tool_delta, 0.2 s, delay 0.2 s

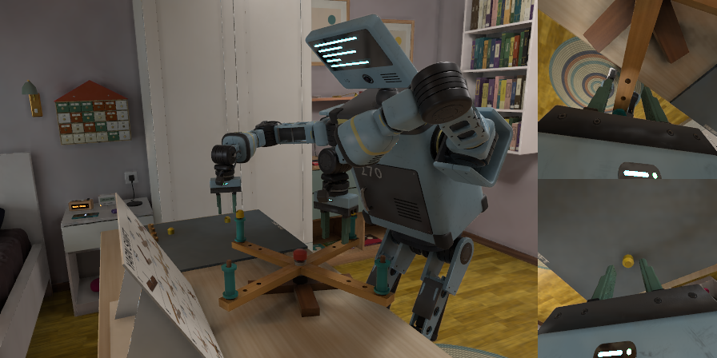R -166 427 1415, 0 100 2, -99 0 -11, 42. L 166 388 1013, 0 100 1, -71 -1 70, 52. Base. Camera 482, -1 22 98, 100 3 0

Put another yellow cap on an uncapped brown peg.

R499501529501500499500 L501500533501500500500
